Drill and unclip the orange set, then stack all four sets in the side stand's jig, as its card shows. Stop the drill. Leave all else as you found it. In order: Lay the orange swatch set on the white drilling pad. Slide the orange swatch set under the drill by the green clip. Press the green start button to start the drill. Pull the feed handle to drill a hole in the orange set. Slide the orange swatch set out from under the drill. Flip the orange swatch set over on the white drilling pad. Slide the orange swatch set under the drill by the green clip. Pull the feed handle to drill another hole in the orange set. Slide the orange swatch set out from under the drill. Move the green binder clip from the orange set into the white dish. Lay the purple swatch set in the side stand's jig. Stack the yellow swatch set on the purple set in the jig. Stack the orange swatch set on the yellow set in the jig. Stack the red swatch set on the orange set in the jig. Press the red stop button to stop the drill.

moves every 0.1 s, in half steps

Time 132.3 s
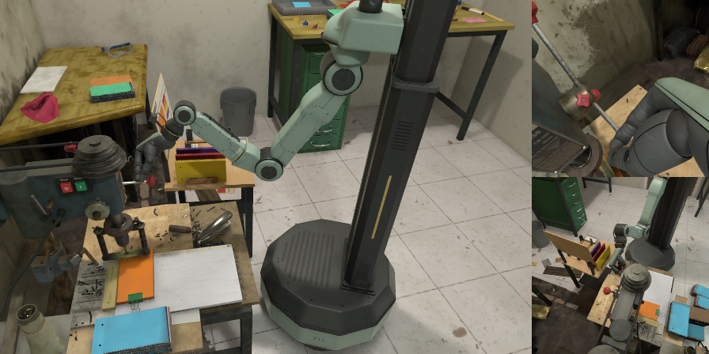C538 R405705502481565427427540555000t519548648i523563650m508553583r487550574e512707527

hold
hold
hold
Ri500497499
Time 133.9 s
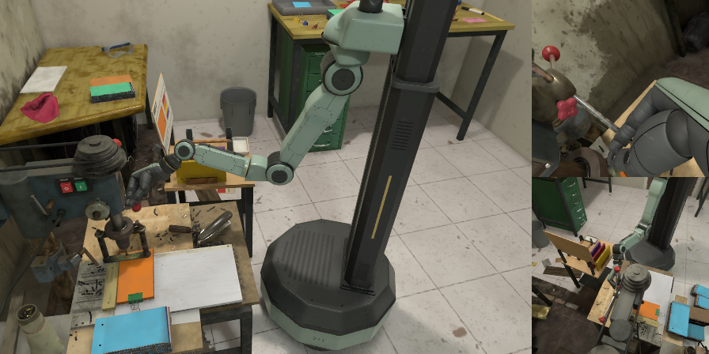C538 R391732499467545417421535551000t519546648i523561650m508553583r487550574e522712527

R443536486487504513500
R447526488489502511500
R454518490492500509500i500501500
R460510491493502508500t500504498
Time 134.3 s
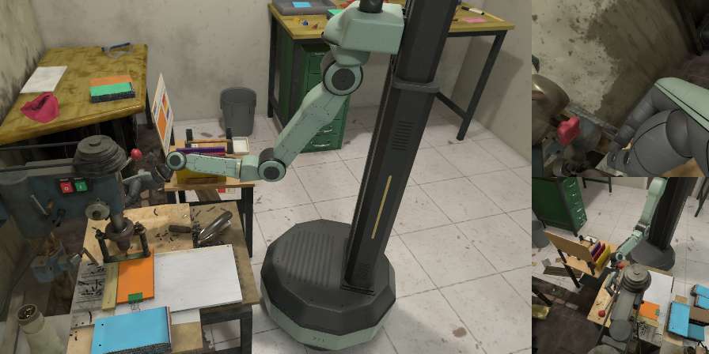C538 R381737497463536414419532548000t518544649i524557649m508553583r487550574e515708528

R464506490493502508500t500504498
R461502490492500506500i500505501
R457500488494498505500t501505498
R457496488495498507500i500507502
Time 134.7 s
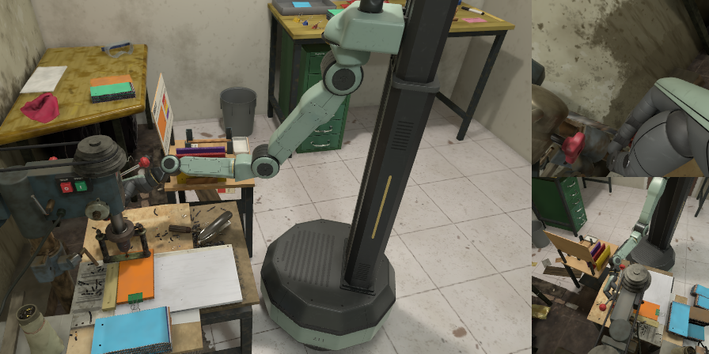C538 R374737495461529413417530547000t518542648i524556648m508553583r487550574e509705528

R459492489495498507500
R460490488494498505500
R463488488495498507500t500505498
R467486487498498507500i499508502
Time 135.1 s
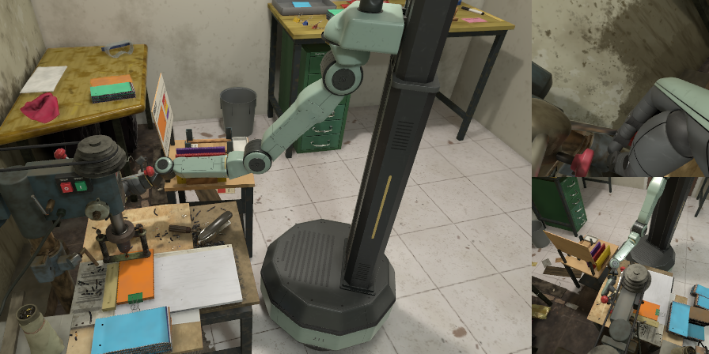C538 R367736494460524411415528545000t518542648i525556648m508553583r487550574e502700528

R471484489497498505500i500508502
R474484490497498505500t501504499
R474484490498498507500
R474482490498498507500
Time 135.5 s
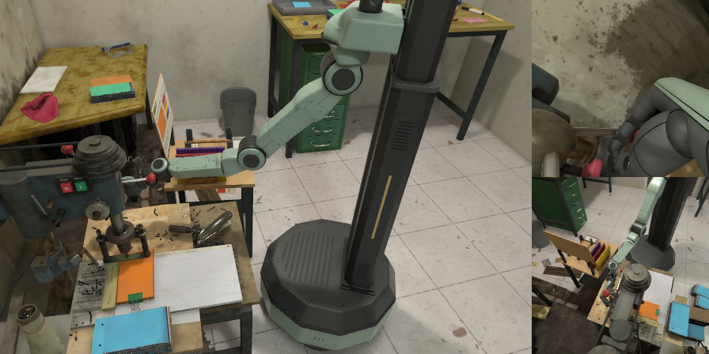C538 R363734493460520411414525544000t518543647i525557648m508553583r487550574e497696528

R474482490499498506500i500507503
R477480490499498506500
R481480489499500506500i500509503
Rt501504499
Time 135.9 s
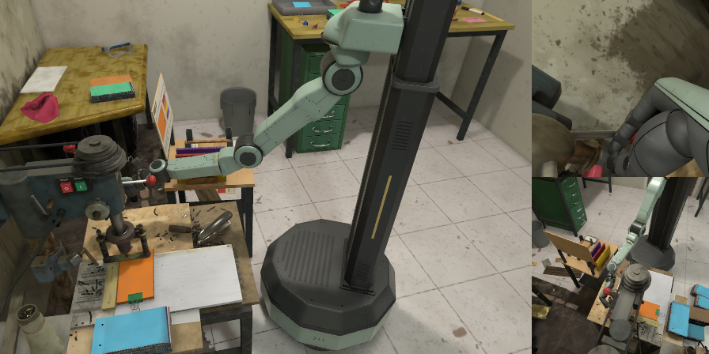C538 R362734493458518411414523545000t518541648i525554647m508553583r487550574e494694528

hold
hold
Rt501504499i500511504
hold
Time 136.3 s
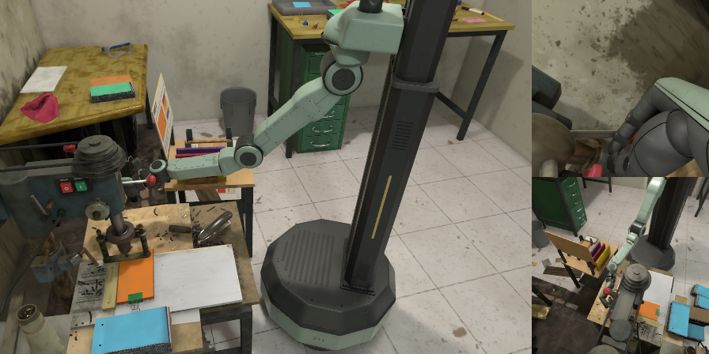C538 R362734493458518411414523545000t518541648i525554647m508553583r487550574e494694528

hold
Ri500511503
R491482492502496499500t500503499i500512504
R508490494503496495500t500496499i500519505m500500502r500499502
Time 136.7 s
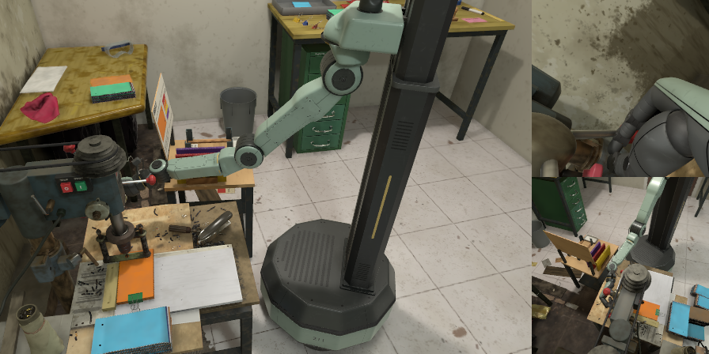C538 R362734493459519411414524545000t517542648i525556647m508553583r487550574e495694528

R522500498506498488500t500488500i499527506m500500505r500499505
R538508503509498485500t501485501i499526503m500500506r500499506
R551508511510500487500t501491501i498521501
R559504514512500486500t501497500i498515499m500500502
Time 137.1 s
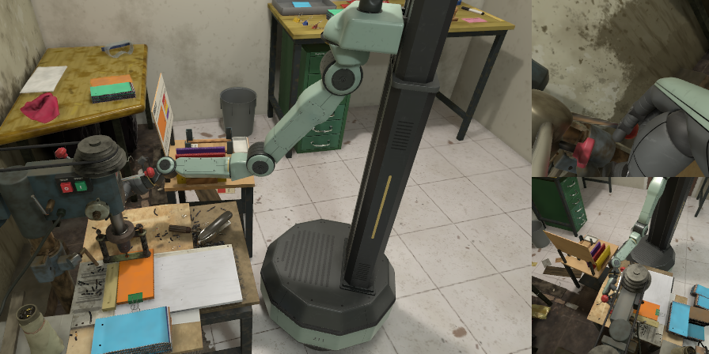C538 R372737494461529412417530547019t518528648i523579650m508553589r487548580e505702527

R564496516515500486500t500501500i497510500
R566488517515500486500i497507500
R569474517515500486500t500502500i496505500
R569460520517498486500t501502500
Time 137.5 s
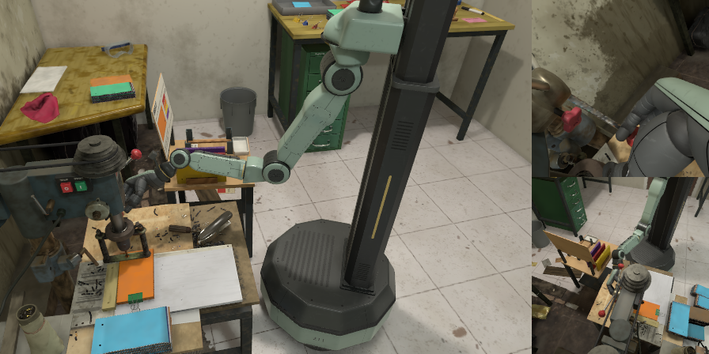C538 R388735497465543417421535551018t518530648i520581649m508552589r487548580e519710527

R564448516517498486500i497505501
R555440515516496485500
R548434513516496482500t500501500i497504501
R540428509516496482500i497502501
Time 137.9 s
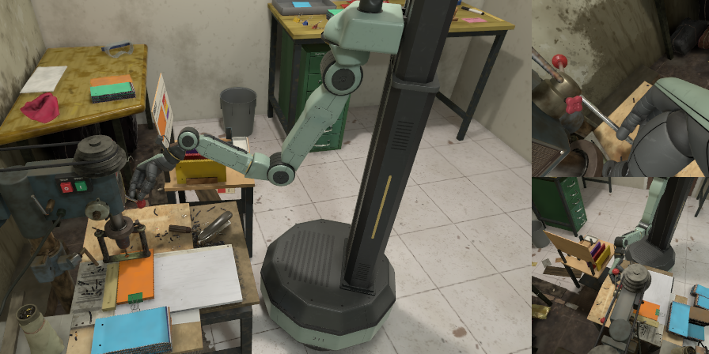C538 R400722501471557423425537555018t519531648i520584650m508552589r487548580e523712527

R529424505516494485500
R518424501515494486500i498499500
R515428490519496488500t500501501i498498500
R522436476523496490500i498497499
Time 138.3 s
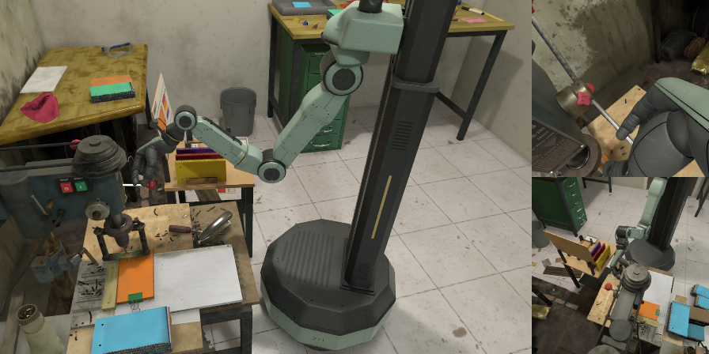C538 R405707500479568430427537558017t519532649i520584651m508552589r487548580e515708526

R538456448533498490500i499497499
R552476424541502491500i500498499
R565504421540502489500
R578538434533500484500
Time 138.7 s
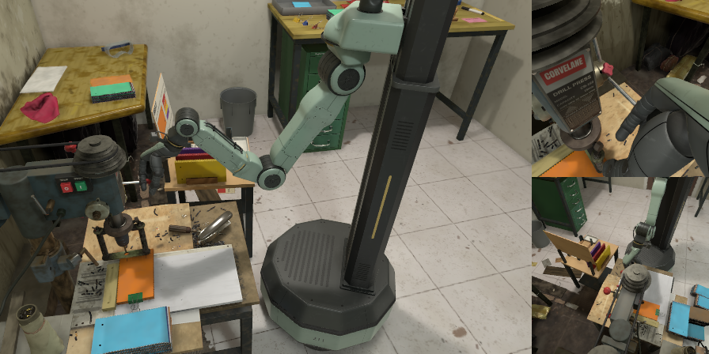C538 R417706486485586452430526567016t519532649i520581650m508552589r487548580e512706514

R573562438532492483500i500501500
R557572430532482483500
R532574417530474487500
R505570405527466492500
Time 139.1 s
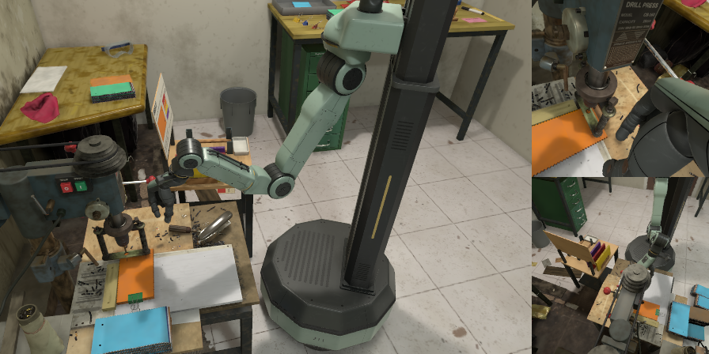C538 R427722470501596473423518561016t519532649i520582650m508552589r487548580e519708504

R486570401523462497500
R478572403521460501500
R470574407521456504500
R464574412517452509500
